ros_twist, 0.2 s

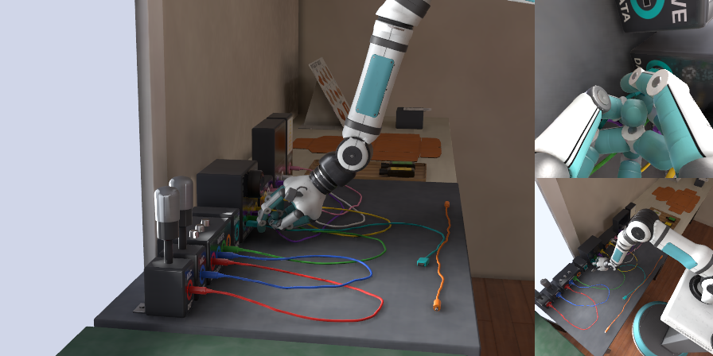R 733 35 30, 73 -1 -68, 22 -94 25, 21, tips 0 15 123, 12 -7 146, 11 18 149, 17 -11 102, 22 8 79. Base. Camera 407 1730 519, 18 -96 -21, -98 -19 0

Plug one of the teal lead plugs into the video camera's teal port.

twist: {linear: {x: -0.003, y: 0.001, z: -0.002}, angular: {x: 0.00, y: 0.00, z: 0.00}}
gripper: {position: 0.024}
thumb: {thumb_x: 0.000, thumb_y: 0.000, thumb_z: 0.000}
index: {index_x: -0.007, index_y: 0.031, index_z: -0.002}
middle: {middle_x: -0.006, middle_y: -0.021, middle_z: -0.005}
ring: {ring_x: 0.000, ring_y: 0.000, ring_z: 0.000}
little: {little_x: 0.000, little_y: 0.000, little_z: 0.000}
cmd_vel: {linear: {x: 0.000, y: 0.000}, angular: {z: 0.00}}
